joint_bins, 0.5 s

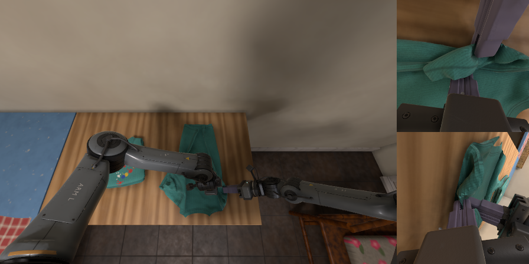R joints 55 60 -120 106 -2 18 -82, 269 -133 29, 0 84 -54, -39 50 77, 3. L joints 66 6 -112 97 -54 -26 84, 288 -76 20, 0 -22 -97, -100 0 0, 4. Torso joints 646. Base. Head 0 66. Camera 220 0 816, 41 0 -91, 0 -100 0

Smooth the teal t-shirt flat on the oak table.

128 128 128 128 128 128 128 47 128 128 128 128 128 128 128 13 128 128 128 128 128 128
